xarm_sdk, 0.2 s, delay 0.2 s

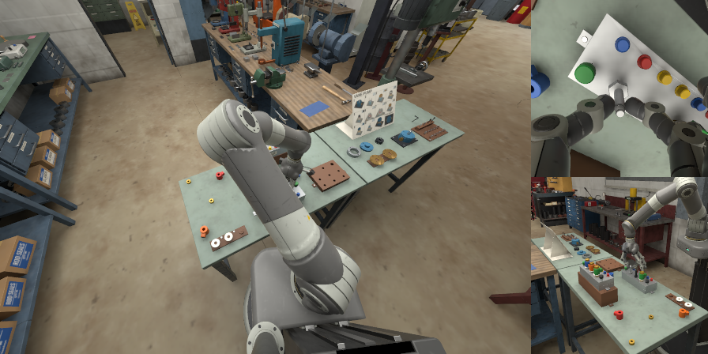R 512 -16 114, -3 3 -100, -82 57 4, 10, tips 0 -17 175, 30 95 176, 0 16 177, -30 95 176. Base. Camera 13 150 867, 59 -6 -81, -9 -100 0
arm.set_servo_cartesian([512.3, -16.3, 114.0, 177.6, 0.3, -124.6])
arm.set_gripper_position(58)
arm.move_thumb(0.0, -17.4, 175.5)
arm.move_index(30.3, 95.0, 175.9)
arm.move_middle(0.0, 16.2, 177.2)
arm.move_ring(-30.3, 94.9, 175.9)
base.move(0.0, 0.0, 0.0)

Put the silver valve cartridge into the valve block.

arm.set_servo_cartesian([511.6, -16.2, 113.5, 177.6, -0.2, -83.9])
arm.set_gripper_position(69)
arm.move_thumb(0.0, -18.4, 175.3)
arm.move_middle(0.0, 16.6, 176.9)
arm.move_ring(-30.3, 94.8, 176.0)
base.move(0.1, 0.0, 0.0)
